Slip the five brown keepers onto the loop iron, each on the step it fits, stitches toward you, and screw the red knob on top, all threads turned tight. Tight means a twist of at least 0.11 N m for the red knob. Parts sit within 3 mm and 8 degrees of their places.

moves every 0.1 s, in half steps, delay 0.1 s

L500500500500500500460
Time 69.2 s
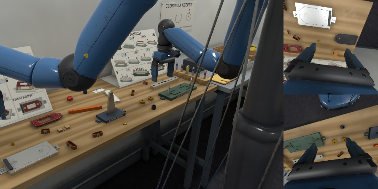C525 R529599517500600500425500434094e585564465 L385599408500600500426500433094e463550395

R510492506504500503500 L510500510500494500460
R526482513507500505500 L525502528499486498460
R547468526510500510500 L545504552498474497500
R565454539515500515500 L563506572495462496460
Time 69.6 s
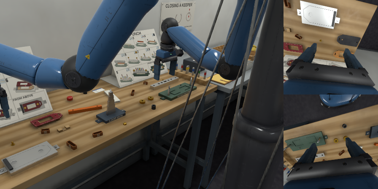C525 R535595521495600505425500434094e588565463 L390600414501600499434500425074e467552397

R576448542518500515500 L577508585495456496460
R576448542518500515500 L580508590497454495471
R563454536515500510500 L579510591498454492500
R543466524510500506500 L577510592498454492500
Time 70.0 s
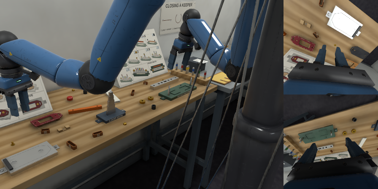C525 R549585529485598516425499434094e592565458 L405602431505600497459500409031e474555401

R521480513 L579510591498452492500
R508494507 L580510593501452493500
L580508593502452492500
L581508595501452490500
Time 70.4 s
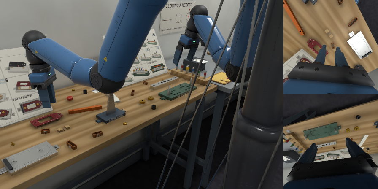C525 R553582531483597519425500433094e592565457 L424604454512599500499500400031e482557408

L582506594501454490500
L581506595504454491500
R499498498 L581508595504452491500
L580506593504452491500
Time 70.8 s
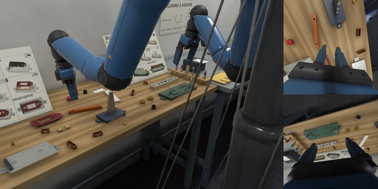C525 R553582531483597519425500433094e592565458 L440606473517598505529500404031e485557412

L578506594506452490500
L580508597507452492500
L578508598507454492500
L577508597509454492500
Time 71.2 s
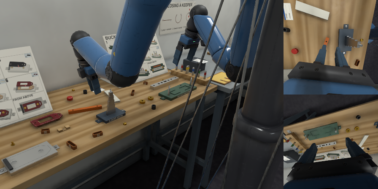C525 R553582531483597519425500434094e592565458 L460608496520597516565499424031e491556420

L577510597510452494500
L577512597510452494500
L574516596510452494500
L574518596510452494500
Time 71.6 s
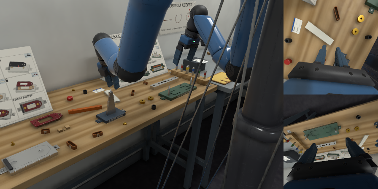C525 R553582531483597519425500433094e592565458 L475610515516595527585500448031e495555424

L572522592511454496500
L566524589511456499500
L553522571509462500500
L537516550508472498500
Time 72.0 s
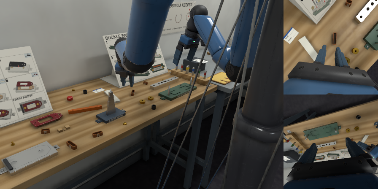C525 R553582531483597519425500434094e592565458 L490616534508593537598500479031e501551434

L521510529506484499500
hold
hold
L497498499
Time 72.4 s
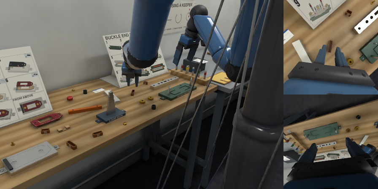C525 R553582531483597519425500433094e592565458 L494617540504591540599500489031e504548438

hold
hold
hold
L500520500
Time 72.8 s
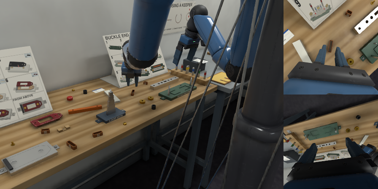C525 R553582531483597519425500433094e592565458 L494617540504591541599500489031e503548438

L501542497
R500500500 L501546497
L499540498
L499530498
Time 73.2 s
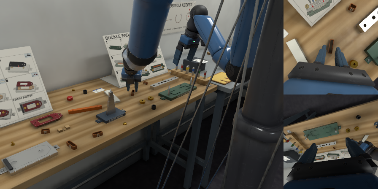C525 R553582531483597519425500433094e592565458 L494626540504591541599500489031e503547440

L500518500500500500480
L500508500
L502504499
hold
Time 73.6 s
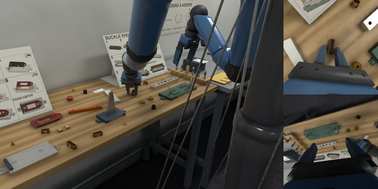C525 R553582531483597519425500433094e592565458 L494629539504591541599500489023e503545443

L500500500
hold
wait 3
L499480498
L497456495500502500500
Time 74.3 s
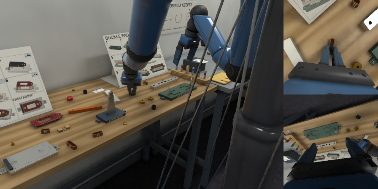C525 R553582531483597519425500433094e592565457 L494630539504591541599500489014e503545443

L492444482500508500500
L485442465500514500500
L478442448500520500500
L471440436500526500500
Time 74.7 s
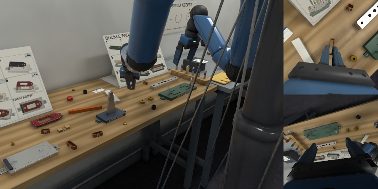C525 R553582531483597519425500433094e592565458 L492618535506591540599500483014e503551434

L464440424499528498500
L461442414499530498500
L459446406497530499500
L458450404497530499500
